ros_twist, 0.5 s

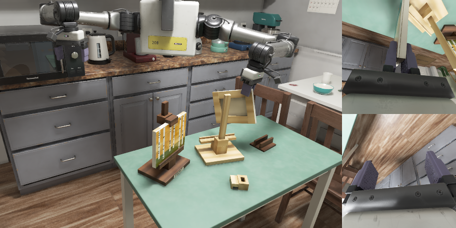R 509 -331 395, 0 0 -100, 0 -100 0, 94. L 424 389 272, -3 -16 -99, 80 -60 7, 13. Base. Camera 1500 172 654, -90 -9 -43, -11 99 4

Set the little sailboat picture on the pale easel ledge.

right_twist: {linear: {x: 0.000, y: 0.000, z: 0.000}, angular: {x: 0.00, y: 0.00, z: 0.00}}
right_gripper: {position: 0.094}
left_twist: {linear: {x: 0.015, y: -0.044, z: 0.004}, angular: {x: -0.20, y: 0.02, z: 0.69}}
left_gripper: {position: 0.009}
cmd_vel: {linear: {x: 0.000, y: 0.000}, angular: {z: 0.000}}
